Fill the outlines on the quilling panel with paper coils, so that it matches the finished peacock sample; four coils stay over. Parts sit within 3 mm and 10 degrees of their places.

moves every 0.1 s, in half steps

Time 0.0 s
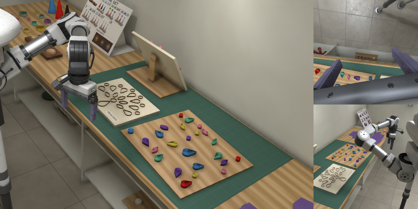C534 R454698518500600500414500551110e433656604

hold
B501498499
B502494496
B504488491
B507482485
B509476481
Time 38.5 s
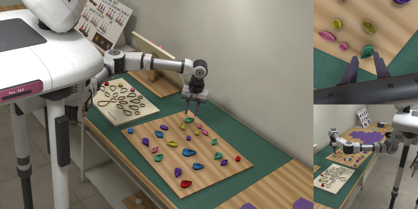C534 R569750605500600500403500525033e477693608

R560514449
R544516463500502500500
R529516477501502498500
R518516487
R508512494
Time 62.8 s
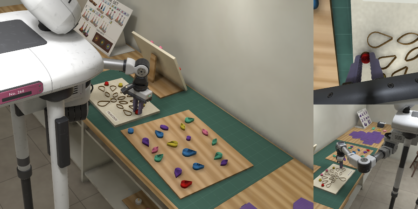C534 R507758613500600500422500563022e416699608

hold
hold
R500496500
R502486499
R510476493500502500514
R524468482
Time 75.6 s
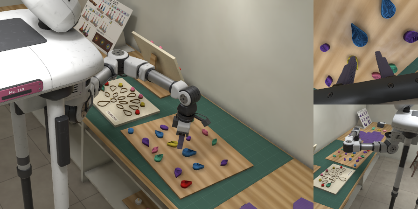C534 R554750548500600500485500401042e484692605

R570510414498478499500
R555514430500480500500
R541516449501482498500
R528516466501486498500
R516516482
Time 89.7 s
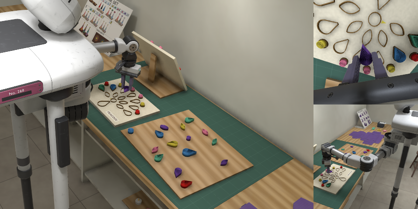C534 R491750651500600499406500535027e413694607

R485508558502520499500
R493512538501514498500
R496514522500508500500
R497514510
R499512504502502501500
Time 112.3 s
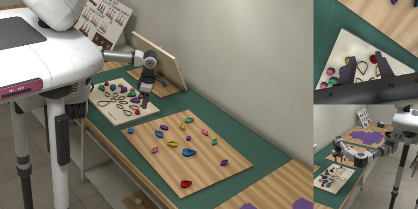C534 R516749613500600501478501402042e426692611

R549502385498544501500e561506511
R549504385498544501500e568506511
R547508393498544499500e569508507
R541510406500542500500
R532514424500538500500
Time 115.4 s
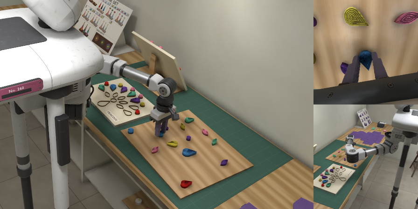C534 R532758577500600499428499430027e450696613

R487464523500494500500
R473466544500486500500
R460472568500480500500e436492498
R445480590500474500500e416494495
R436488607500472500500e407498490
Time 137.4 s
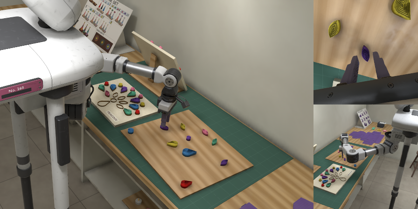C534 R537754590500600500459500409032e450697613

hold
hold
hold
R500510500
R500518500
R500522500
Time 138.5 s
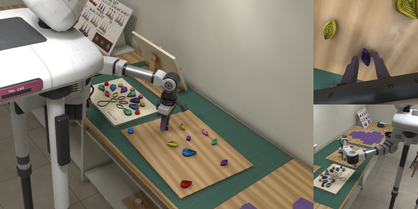C534 R537760590500600499459499409032e450700613

hold
hold
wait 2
R500500500502500501496
hold
R500500500500500500500
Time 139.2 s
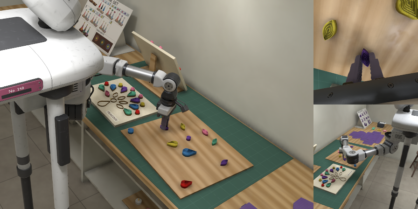C534 R537760590500600500459500409017e450699613

hold
R500498500
R500490500
R499478502
R491468510500506500500
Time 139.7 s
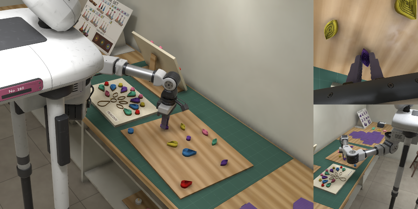C534 R537758590500600500459500409017e450698613

R480462519500514500500
R462466537500528500500
R445470555500540500500
R425480574500552500500
R411488587499558502500e401496488
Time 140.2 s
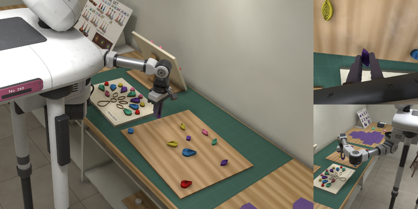C534 R526750601500600500436500423017e436694613

R405496593499562502500e403500483
R407498594502562501500e409506478
R407500594502562501500
R405500593502564501500
R405502593499564502500
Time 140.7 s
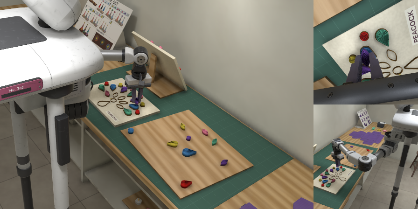C534 R502749625500600500405500468017e413694607

R407500592499564502500
R416502582499560502500
R428504571502554501500
R447508554502544501500
R462510539502536501500
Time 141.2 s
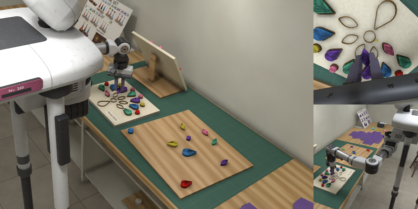C534 R482750645500600500401500517017e402694602

R477514523500524500500
R486516513500512500500
R495514505
R499510502
R502506501
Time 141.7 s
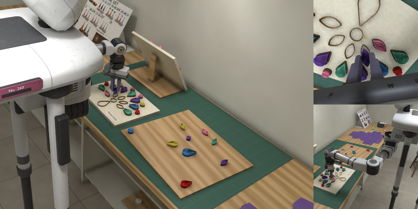C534 R478753648500600500404500528017e401695601

hold
hold
hold
R500506500500502500500
R500512500
R500518500
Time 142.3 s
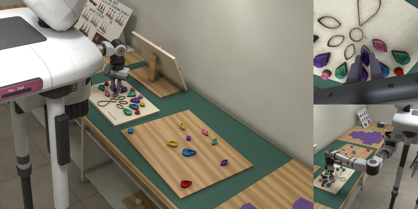C534 R478755648500600500404500528017e401696601

R502518501e502514501
R500516500e502514501
R500512500e502510501
hold
hold
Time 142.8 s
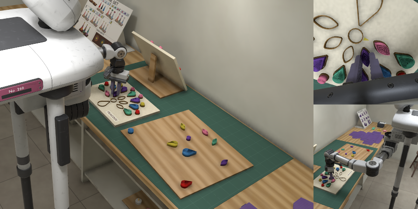C534 R478758648500600500404500528017e401698601

hold
R500500500500500500510
R500500500500500500507
hold
hold
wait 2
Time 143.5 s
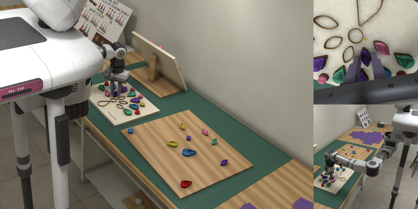C534 R479758648500600500404500528024e401698601

R500496500
R502486499
R510476493500496500508
R524470482500492500500
R544468471500488500500
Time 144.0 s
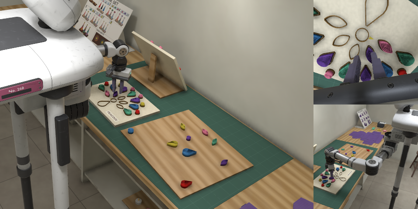C534 R482753646500600500403500525028e402696602

R564472458500484500500
R582480445500480500500
R596486434500478500500
R603492430500478500500e569500528
R608496427500478500500e580506527
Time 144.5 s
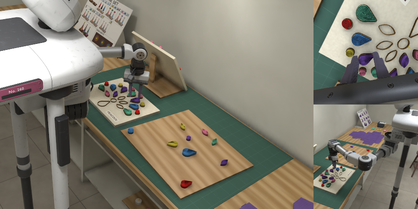C534 R505749631499600500400499507032e415694608

R608500427501476498500
R608500427501476498500
R606504426498476499500
R608500429498478499500
R606500428500478500500
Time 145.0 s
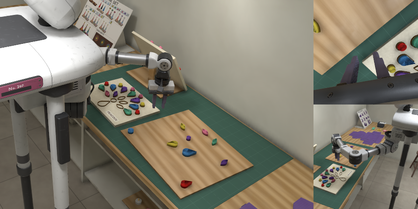C534 R532749612499600500401499486032e440694613

R606502428501476498500
R601506431501476498500
R590512440501478498500
R572516452500482500500
R552518465498484499500
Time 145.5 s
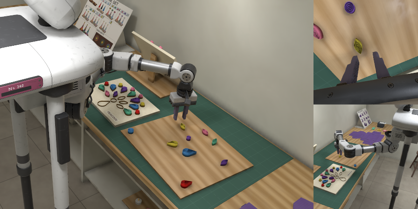C534 R555752597499600500405499468032e465694612

R534516476498488499500
R518514487501492498500
R508510494
hold
hold
hold
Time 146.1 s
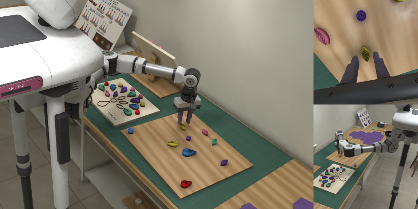C534 R558755594500600500407500463032e469695610

R502510501
R501520502
R499522502
R499520502
R500514500
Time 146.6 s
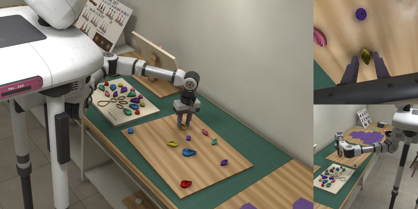C534 R558759595500600500407500463032e469697610

R501510498500500500482
R501506498
hold
hold
hold
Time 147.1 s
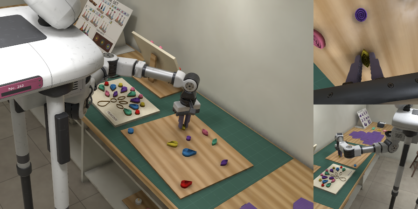C534 R559760595500600500407500463017e470698610

hold
hold
R500500500500500500496
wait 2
R500490500
R498476501500498500500
R490466507500492500500
R479462515500484500500
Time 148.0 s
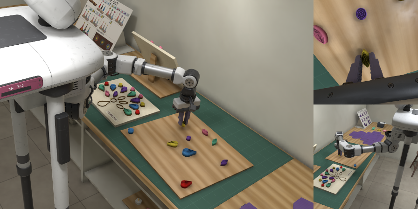C534 R557755595500600500408500460017e469696611

R461466528500470500500
R443470540500456500500
R423480553498444501500
R408488561499436502500
R400496567500432500500
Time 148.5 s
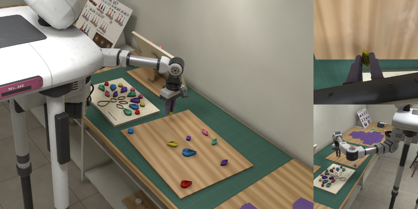C534 R539749608500600500435500424017e452693613

R400498567500432500500e396504499
R400500567499432502500e404508493
R400500565499432502500
R402500568500432500500
R402502568500432500500
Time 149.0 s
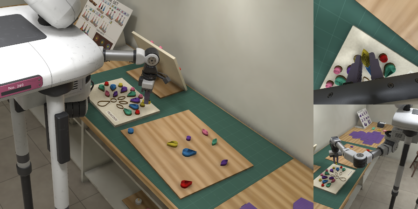C534 R514749624500600500490500400017e427694611

R402500568500432500500
R402500566500434500500
R413502558500438500500
R425504551499442502500
R443508538499452502500e465510484
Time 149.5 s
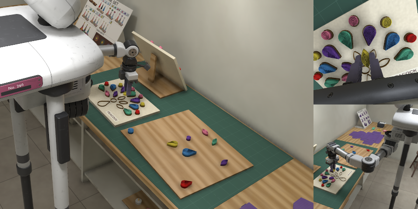C534 R491750639500600499545499411017e409694605

R459510528501462502500
R477514516502476501500
R487516509500486500500
R495516503
R498512501
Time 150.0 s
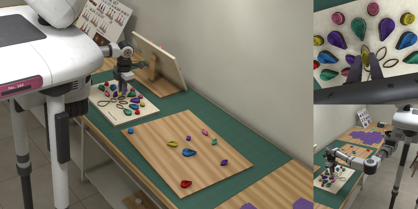C534 R487753642500600500558500419017e405696603

hold
R500502500
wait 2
R500506500
R500512500
R500516500
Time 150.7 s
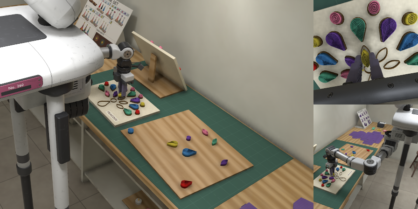C534 R487755642500600500558500419017e405697603

R500516500
R500514500
R500512500
R500508500
hold
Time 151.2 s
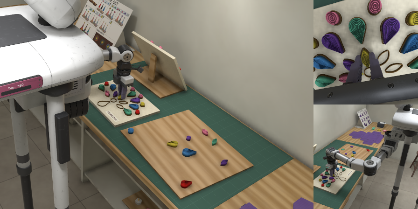C534 R487758642500600500558500419017e405699603

hold
hold
R502500501500500500510
R502500501500500500507
R500500500
hold
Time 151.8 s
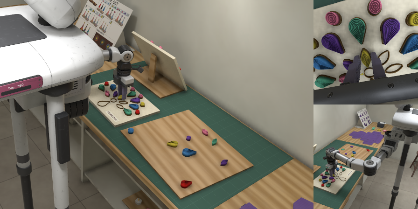C534 R487758642500600500558500419027e406699603

hold
hold
R500494500
R502486499
R511476491500500500508
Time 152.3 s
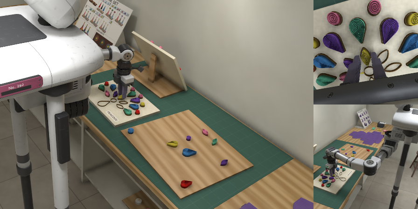C534 R487757642500600500558500419024e405698603

R523470479
R538468463
R555470447
R572478431
R587486421
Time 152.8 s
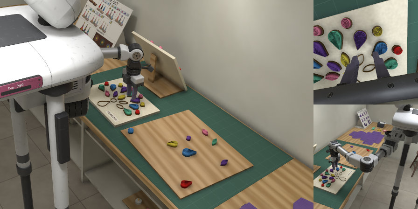C534 R500750630500600500558500419032e412694606

R594494412e574504525
R596498411
R594500410
R594500410
R595500409
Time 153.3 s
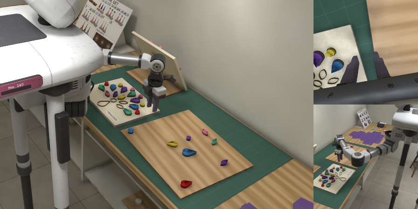C534 R525749607500600500558500419032e432694612

R597500409
R596500411
R596500411e612508494
R594500410
R594500410
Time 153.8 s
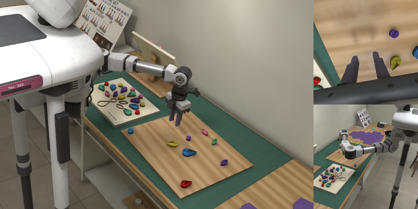C534 R549749584499600500558500419032e461695612

R594500410
R594500410
R596500411
R596500411
R595500409
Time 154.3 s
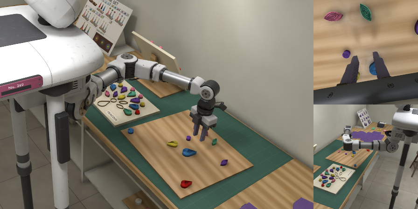C534 R574749561499600500558500419032e490693602

R595502409e601506431
R589508415
R580512425
R563514441
R548516457
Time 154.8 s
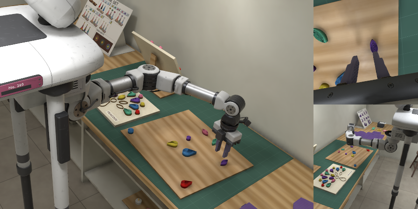C534 R594752542499600500558501419032e513694584

R530518473
R516516486
R508510494
R502506499
hold
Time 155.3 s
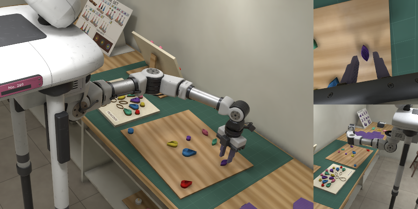C534 R597754540500600500558500419032e517695580

hold
hold
R499510502
R499518502
R499522502
R500520500
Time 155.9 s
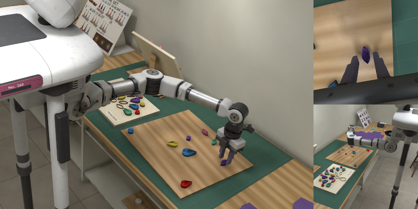C534 R597757540500600500558500419032e516697580

R500514500500498500500
R500510500500498500482
hold
R500504500
hold
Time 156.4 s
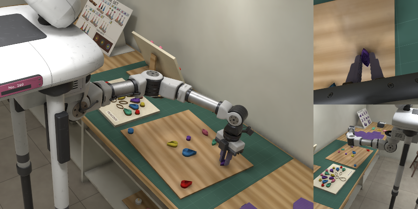C534 R597760540500600500559500419017e516698580

hold
hold
R500502500500500500496
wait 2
R500490500
R499478502
R491466508500502500500
R480462517500504500500
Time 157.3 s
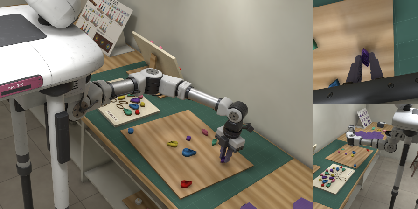C534 R596755541500600500558500419017e516696581

R462464533500508500500
R445470549500512500500
R427478566500514500500
R413486577499514502500
R406494583499516502500
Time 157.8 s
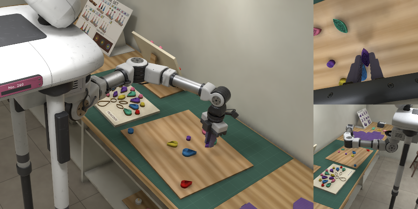C534 R579749556500600500549500413017e501693595

R403500585499516502500e396508566
R403502585499516502500e394510557
R406502583499516502500e390510550
R406498583500518500500
R406500583500518500500
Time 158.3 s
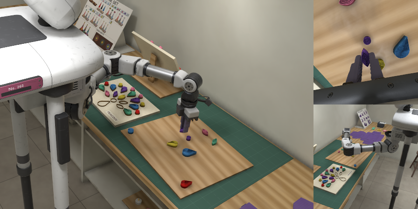C534 R554749577501600500535499406017e473695609

R406500583501516502500
R406502583501516502500
R404500583499516502500
R404500583500516500500
R406500583500516500500e389504495
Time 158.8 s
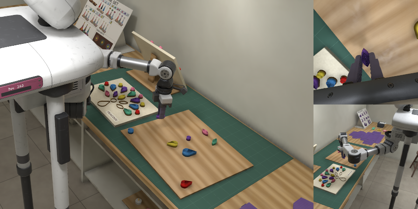C534 R530749598501600500522500402017e443694613

R406500583499516502500e397504489
R406500583499516502500e399502484
R406500583502516501500e402502478
R406500583502516501500
R406500581499516502500
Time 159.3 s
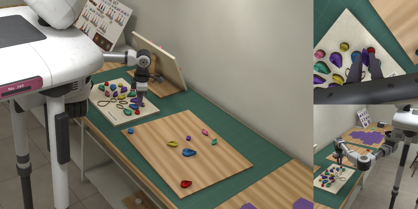C534 R505749619500600500507500400017e418695609

R415502573499516502500
R428506563500514500500
R447508547502512501500
R462510533502508501500
R477514521502506501500
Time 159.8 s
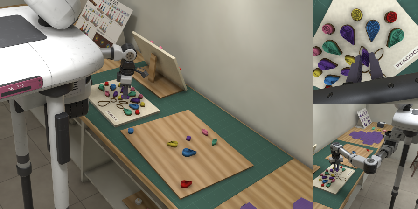C534 R490751632500600500497500400017e405695603

R488516513
R495514505
R498510501
R500506500
hold
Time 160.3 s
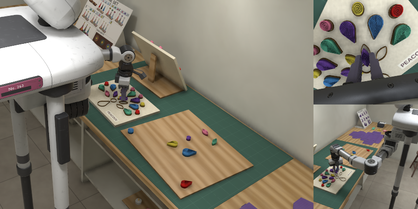C534 R489754633500600500496500400017e404696603

hold
hold
R500506500
R502514501
R502518501
R500516500
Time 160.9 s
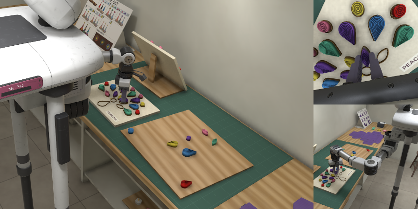C534 R489756633500600500496500400017e404697603

R500514500
R500512500
R500508500
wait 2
R500500500500500500510
R500500500500500500507
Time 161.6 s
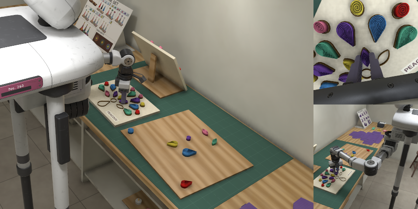C534 R489758633500600500496500400017e404698603

hold
hold
hold
hold
R501496498
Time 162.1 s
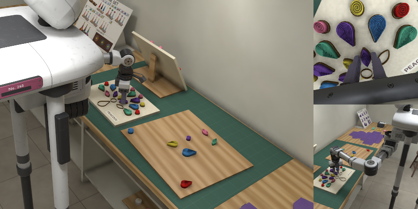C534 R489758633500600500496500400024e404698603

R502486499
R512476495500504500508
R524468488500510500500
R544470477498516499500
R566472467500520500500e554494524
